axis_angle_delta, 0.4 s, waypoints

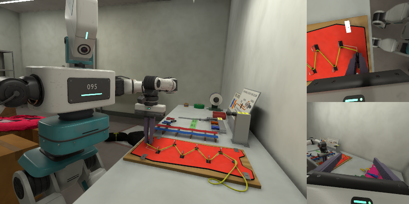R 321 -396 1177, 71 69 -12, 69 -72 -3, 128. L 329 163 838, 0 -1 -100, -97 -26 0, 11. Base. Camera 730 -454 1131, -52 84 -16, 84 54 5

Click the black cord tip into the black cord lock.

right position: 0.0 0.0 0.0
left position: -0.6 2.0 0.0; rotation: 0.81 0.58 -0.04 0.3; gripper: 0.0
base: 0.0 0.0 0.0
